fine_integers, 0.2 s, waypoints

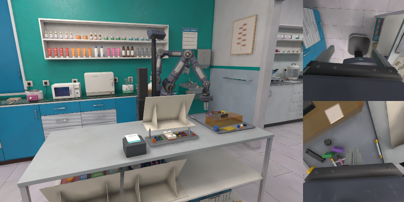R 333 -452 104, -4 -15 -99, -97 26 0, 5. L 419 152 385, 0 0 -100, 0 -100 0, 110. Base. Camera -527 -1747 537, 25 94 -23, 97 -26 -1
33280,-45230,10410,18340,-23905,1467,494,41928,15160,38459,-31406,-3,29,11000,0,0,0

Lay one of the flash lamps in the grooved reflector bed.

33160,-45049,10321,17934,-24241,1449,747,41948,15175,38450,-31412,-2,14,11000,15,1,0
